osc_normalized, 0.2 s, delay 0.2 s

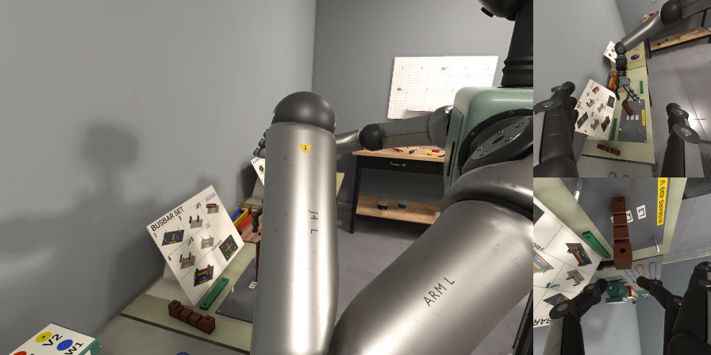R 633 -206 1043, 8 66 -75, -99 13 1, 41, tips 0 -30 145, 23 100 131, 0 29 147, -23 101 131. L 434 47 1381, 37 -85 -37, -88 -21 -42, 126, tips 0 76 145, 23 -74 147, 0 -74 147, -23 -74 147. Base. Camera 196 652 1548, 42 -85 -31, -89 -45 1

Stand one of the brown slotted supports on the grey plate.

[-0.013, 0.006, -0.163, 0.001, 0.001, -0.012, 0.33, 0.000, 0.000, 0.000, 0.000, 0.000, 0.000, 0.000, 0.000, 0.000, 0.000, 0.000, 0.000, 0.000, 0.000, 0.000, 0.000, 0.000, 0.000, -1.00, 0.000, 0.000, 0.000, 0.000, 0.000, 0.000, 0.000, 0.000, 0.000, 0.000, 0.000, 0.000, 0.000, 0.000, 0.000]
